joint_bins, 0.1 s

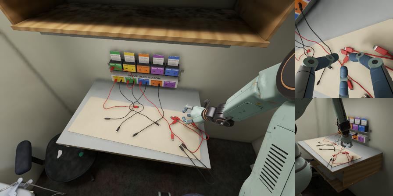R joints 9 28 129 104 31 33, 468 47 928, 44 42 -79, -62 -49 -61, 27, tips 0 -21 147, 19 10 147, -18 11 147. Torso joints 306. Base. Head 8 50. Camera 46 221 1554, 64 9 -77, 14 -99 0

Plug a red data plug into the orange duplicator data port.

144 134 134 136 145 102 49 128 128 128 128 128 128 128 128 128 128 128 128 128 128 128
